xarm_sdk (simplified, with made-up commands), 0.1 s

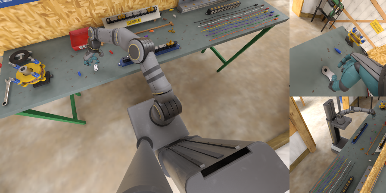R 543 298 30, 0 0 -100, 8 100 0, 16, tips 14 20 91, 14 60 92, 5 37 62. Base. Camera -8 138 577, 34 -14 -93, -37 -93 0
arm.set_servo_cartesian([542.7, 298.4, 29.5, -179.9, -0.2, 175.2])
arm.set_gripper_position(169)
arm.move_thumb(13.8, 19.7, 90.7)
arm.move_index(14.3, 59.9, 92.1)
arm.move_middle(5.4, 36.9, 61.9)
base.move(0.0, 0.0, 0.0)

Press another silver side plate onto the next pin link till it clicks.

arm.set_servo_cartesian([541.9, 298.0, 27.1, -179.9, -0.2, 175.2])
arm.set_gripper_position(173)
arm.move_thumb(13.4, 20.0, 90.7)
arm.move_index(14.3, 59.9, 92.0)
arm.move_middle(5.5, 37.0, 61.9)
base.move(0.0, 0.2, 0.0)
